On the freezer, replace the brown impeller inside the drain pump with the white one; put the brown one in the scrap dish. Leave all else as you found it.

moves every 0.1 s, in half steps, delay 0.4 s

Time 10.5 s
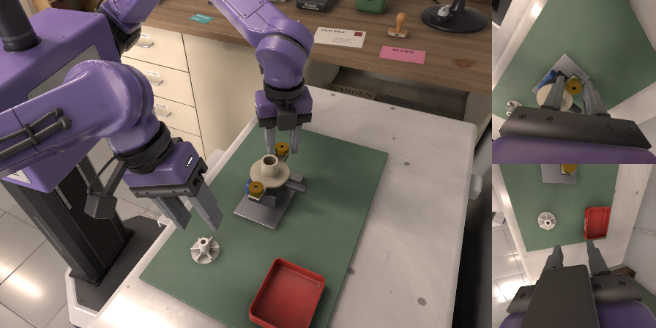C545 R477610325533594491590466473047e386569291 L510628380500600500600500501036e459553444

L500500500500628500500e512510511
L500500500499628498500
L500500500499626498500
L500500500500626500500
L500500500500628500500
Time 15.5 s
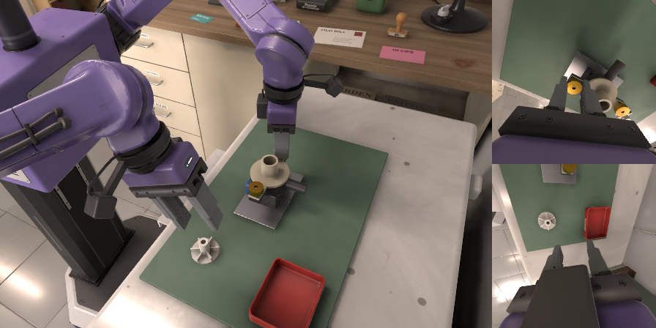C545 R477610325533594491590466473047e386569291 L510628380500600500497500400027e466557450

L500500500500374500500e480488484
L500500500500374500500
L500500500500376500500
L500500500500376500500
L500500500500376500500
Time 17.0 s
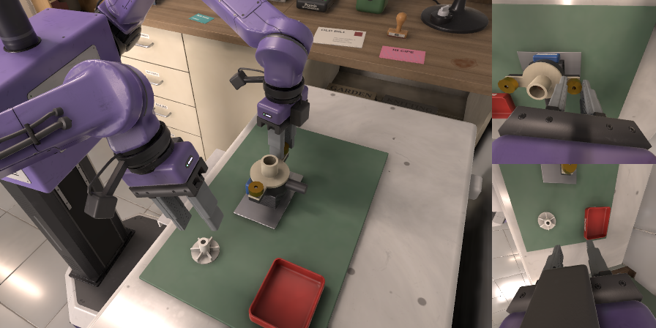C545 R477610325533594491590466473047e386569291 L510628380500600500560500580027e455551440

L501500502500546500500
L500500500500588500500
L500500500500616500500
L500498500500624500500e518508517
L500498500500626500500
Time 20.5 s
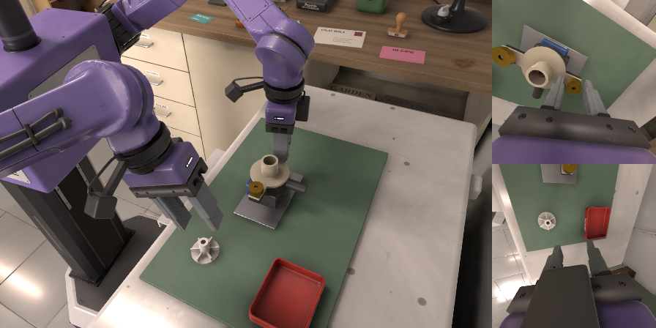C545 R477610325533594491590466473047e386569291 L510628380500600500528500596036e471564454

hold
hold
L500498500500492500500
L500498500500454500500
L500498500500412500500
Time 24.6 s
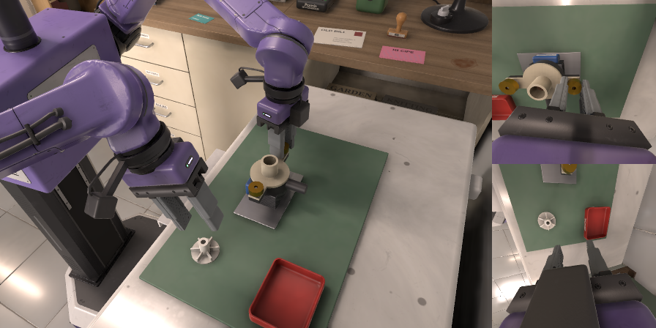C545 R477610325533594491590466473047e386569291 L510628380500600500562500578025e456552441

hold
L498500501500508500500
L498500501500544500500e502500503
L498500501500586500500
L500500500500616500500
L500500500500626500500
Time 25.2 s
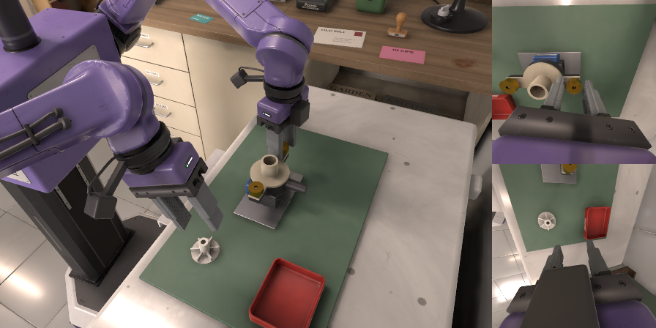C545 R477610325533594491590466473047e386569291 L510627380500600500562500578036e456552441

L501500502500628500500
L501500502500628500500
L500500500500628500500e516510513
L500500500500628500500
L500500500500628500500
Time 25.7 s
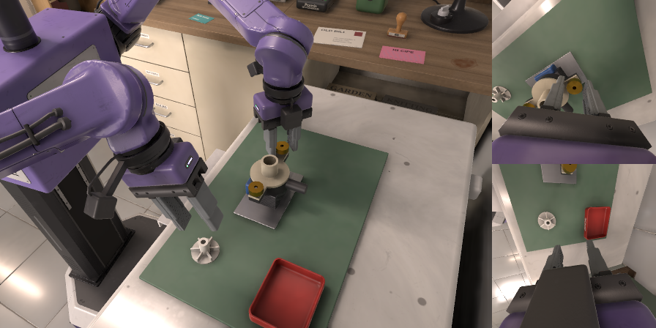C545 R477610325533594491590466473047e386569291 L510627380500600500597500526036e458553444

L500500500500626500500
L500500500500626500500
L500500500500628500500
L500500500500628500500e511508510
L500500500500628500500
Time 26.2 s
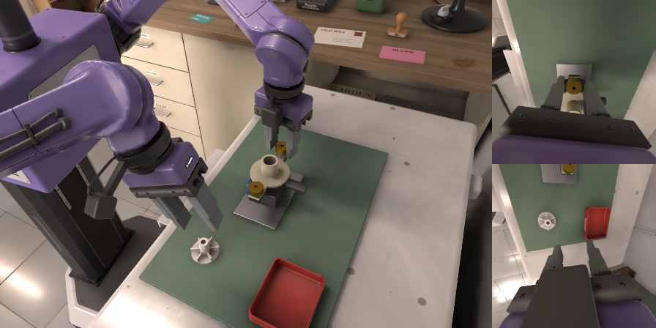C545 R477610325533594491590466473047e386569291 L510627380500600500574500432036e463555447

L500500500500628500500
L500500500500628500500
L500500500500626500500
L500500500500626500500e504506507
L500500500500628500500
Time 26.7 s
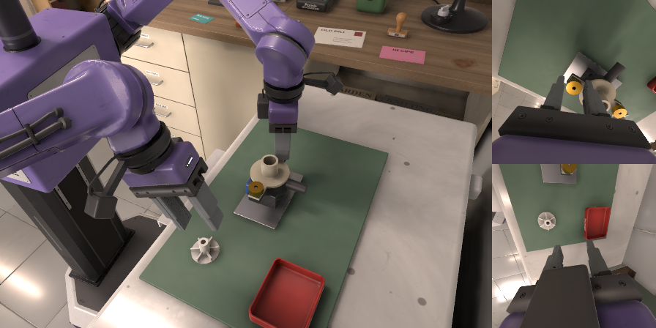C545 R477610325533594491590466473047e386569291 L510627380500600500483500402036e466558450

L500500500500628500500
L500500500500628500500
L500500500500628500500
L500500500500628500500
L500500500500628500500
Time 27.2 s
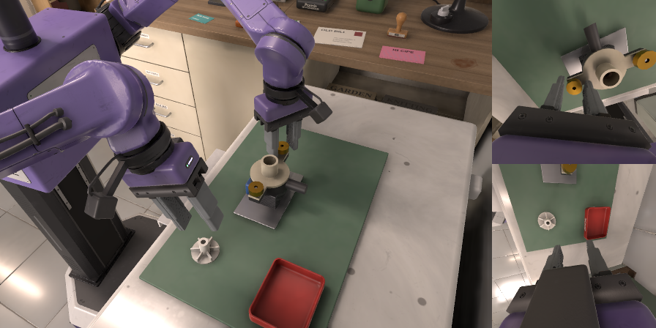C545 R477610325533594491590466473047e386569291 L510628380500600500408500461036e468560452

L500500500501628502500e504506502
L498500501501628502500
L498500501500626500500
L500500500500626500500
L500500500500628500500
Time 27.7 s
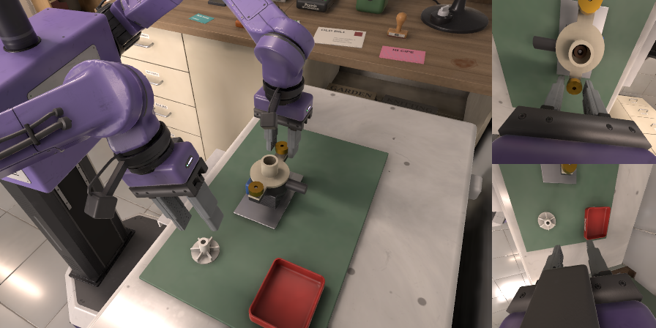C545 R477610325533594491590466473047e386569291 L510628380501600500418501557036e470562454

L500500500500620500500
L500498500500584500500
hold
hold
L500500500500500500464
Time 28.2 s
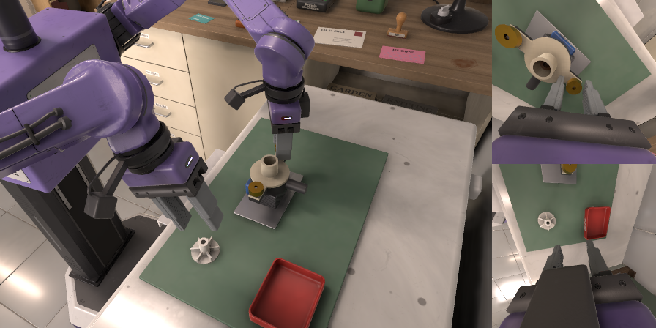C545 R477610325533594491590466473047e386569291 L510628380500600500504500600036e471564454

L500500500500500500500
hold
hold
L500500500500492500500
L500500500500456500500e495494496
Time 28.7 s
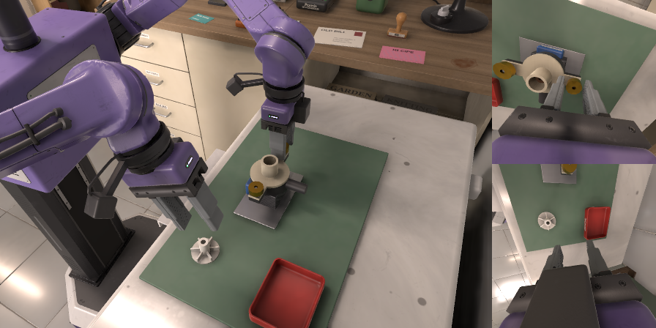C545 R477610325533594491590466473047e386569291 L510628380500600500540500592028e472564455

L500500500500412500500
L500500500500384500500
L500500500500374500500
L500500500500372500500
L500500500500372500500e492490496
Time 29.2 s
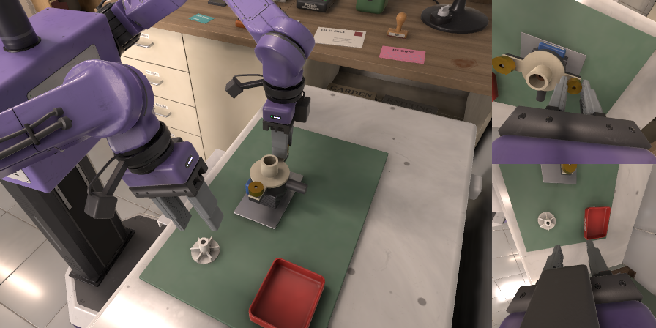C545 R477610325533594491590466473047e386569291 L510628380500600500526500597027e472564455

L500500500500372500500
L500500500500372500500
L500500500500372500500
L500500500500372500500
L500500500500372500500e491490494
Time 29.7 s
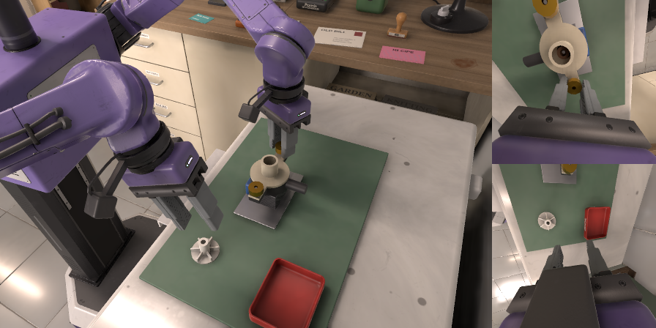C545 R477610325533594491590466473047e386569291 L510627380500600500434500575027e470563454

L500500500500372500500
L500500500500372500500
L500500500500372500500
L502500499500372500500e487488492
L502500499500372500500
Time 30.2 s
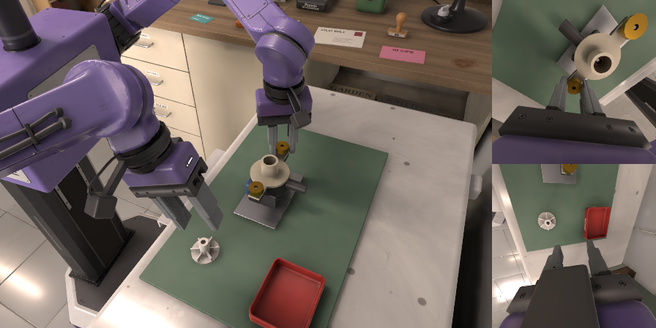C545 R477610325533594491590466473047e386569291 L510627380500600500401500484027e469561453

L502500499500372500500
L502500499500372500500
L502500499500372500500
L501500502500372500500e485486488
L501500502500374500500
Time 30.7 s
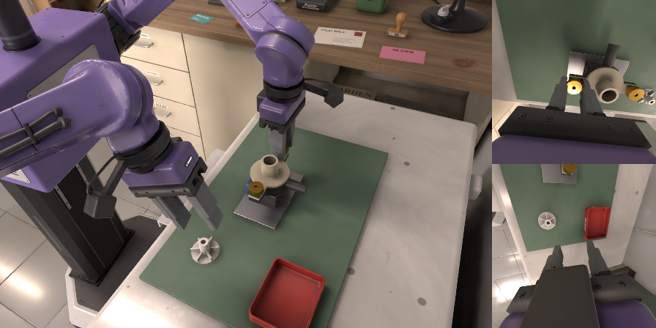C545 R477610325533594491590466473047e386569291 L510627380500600500461500408027e467559451

L501500502500374500500
L501500502502372499500
L501500502502372499500
L501500502500372500500
L501500502500372500500e480488480
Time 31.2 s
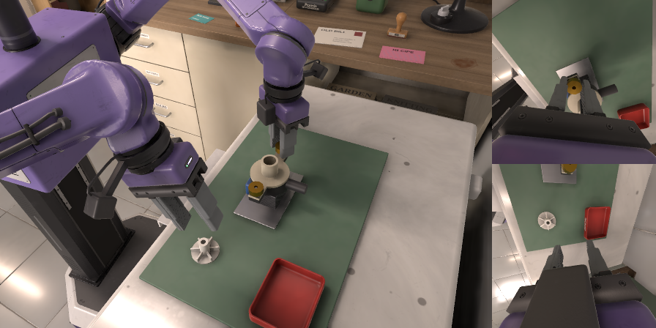C545 R477610325533594491590466473047e386569291 L510627380500600500556500417027e464556449

L500500500500372500500
L500500500500372500500
L500500500500372500500
L500500500500380500500
L500500500500416500500
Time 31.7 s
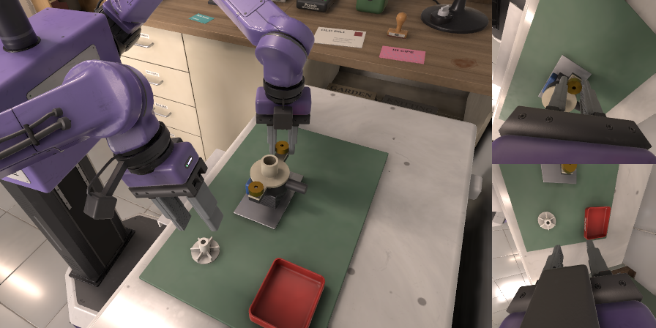C545 R477610325533594491590466473047e386569291 L510627380500600500600500503027e461554446

hold
hold
hold
hold
L500500500500500500510
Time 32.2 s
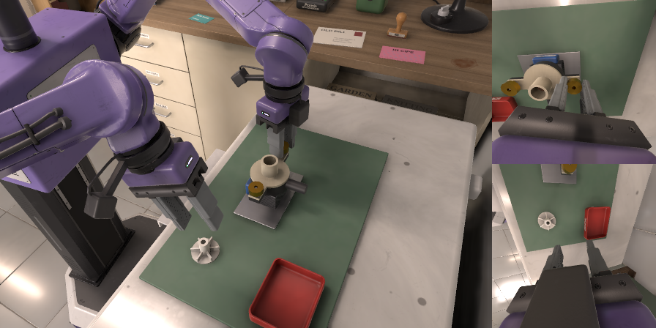C545 R477610325533594491590466473047e386569291 L510627380500600500563500577027e456552441

L500500500500500500509
hold
hold
L501500502500524500500
L501500502500568500500
L500500500500606500500e514506515
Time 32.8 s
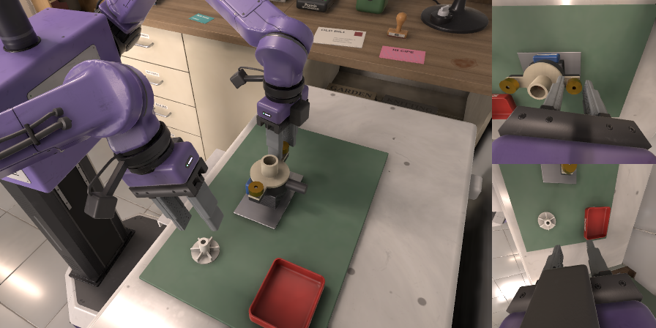C545 R477610325533594491590466473047e386569291 L510627380500600500562500578036e456552441

L498500501500624500500
L498500501500628500500
L498500501500630500500
L500500500500630500500
L500500500502630499500
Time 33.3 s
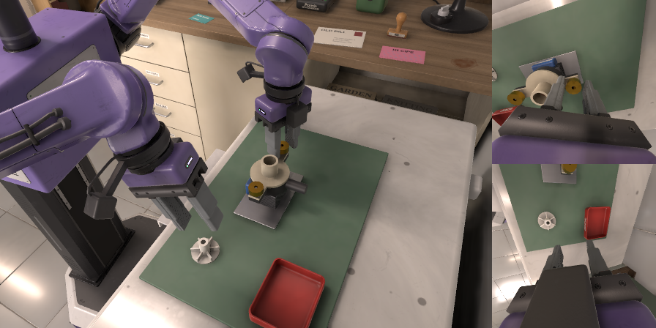C545 R477610325533594491590466473047e386569291 L510627380500600500585500553036e458552443

L500500500502628499500e514510510
L500500500500628500500
L500500500500628500500
L500498500500630500500
L501500502500630500500
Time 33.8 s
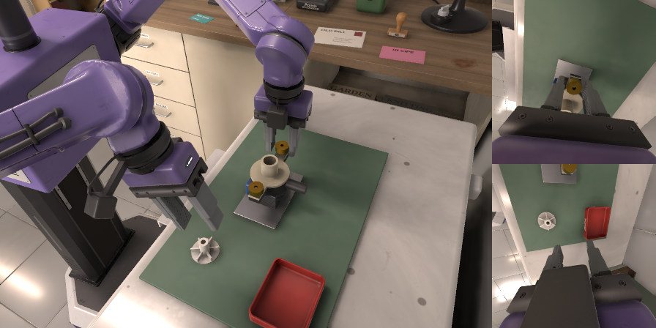C545 R477610325533594491590466473047e386569291 L510627380500600500590500456036e462555447

L500500500500630500500e510508508
L500500500500630500500
L500500500500630500500
L498500501500630500500
L500500500500628500500
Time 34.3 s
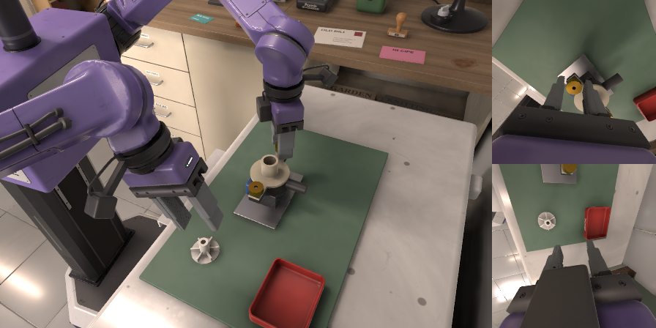C545 R477610325533594491590466473047e386569291 L510627380500600500510500400036e466557450

L500500500500604500500
L500500500500562500500
hold
hold
L500500500500500500464
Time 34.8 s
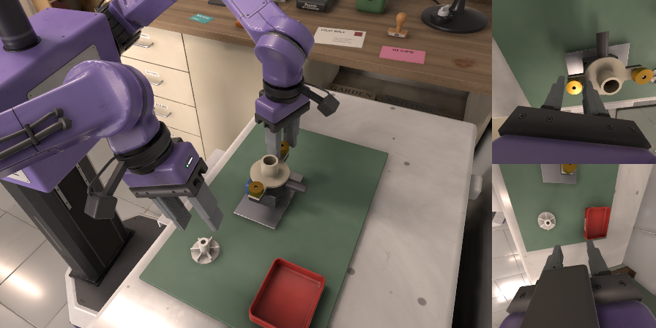C545 R477610325533594491590466473047e386569291 L510627380500600500420500440036e468560452

hold
hold
hold
L500500500500476500500
L500500500500432500500e491492494
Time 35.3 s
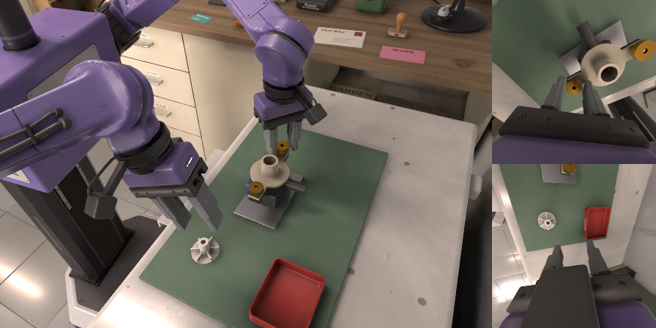C545 R477610325533594491590466473047e386569291 L510627380500600500407500463027e469560453

L500500500500394500500
L500500500500376500500
L500500500500374500500
L500500500500372500500e487488492
L500500500500372500500
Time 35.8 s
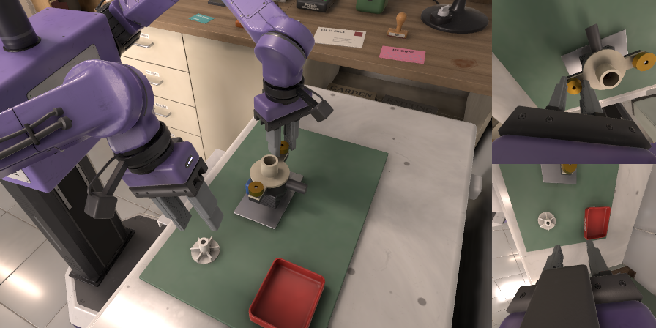C545 R477610325533594491590466473047e386569291 L510627380500600500419500442027e468560452

L500500500500372500500
L500500500500372500500
L500498500500372500500e485488488
L501498502500372500500
L501498502500372500500
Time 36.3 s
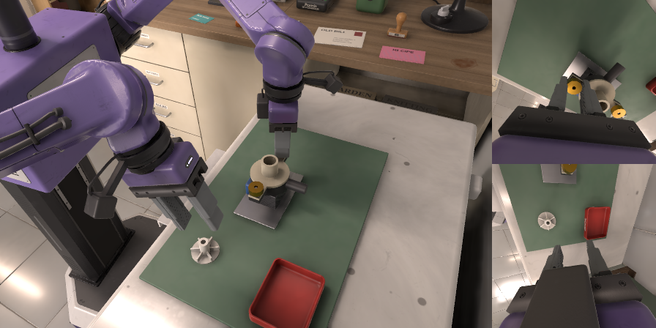C545 R477610325533594491590466473047e386569291 L510627380500600500505500400027e466558450

L501498502500372500500
L501498502500372500500e479486483
L500498500500372500500
L500498500500372500500
L498500501500372500500
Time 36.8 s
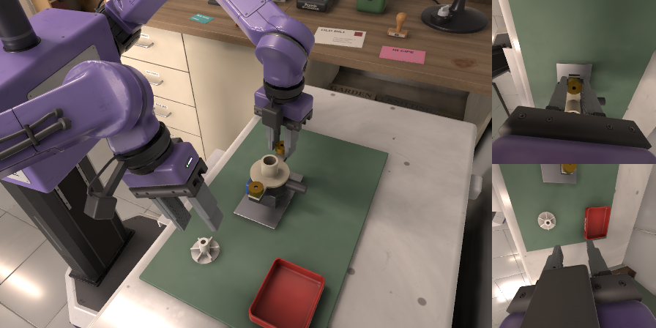C545 R477610325533594491590466473047e386569291 L510627380500600500587500450027e463555448

L498500501500372500500
L500496500500396500500
L500492500500438500500
L500490500
hold
